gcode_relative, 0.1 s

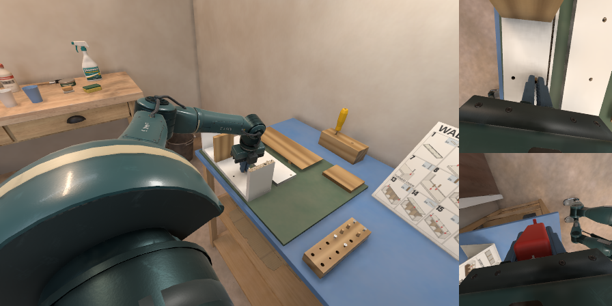R 462 -299 1013, 0 1 -100, -100 0 0, 42. L 451 561 847, 4 22 -98, 99 -17 0, 6. Base. Head 58 36. Camera 76 74 1358, 43 69 -58, 84 -54 0

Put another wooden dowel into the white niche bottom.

T1 G91 G1 X0.0 Y0.0 Z0.0 A0.0 B0.0 C0.0 S31.8
T2 G91 G1 X0.0 Y0.0 Z0.0 A0.0 B0.0 C0.0 S18.2
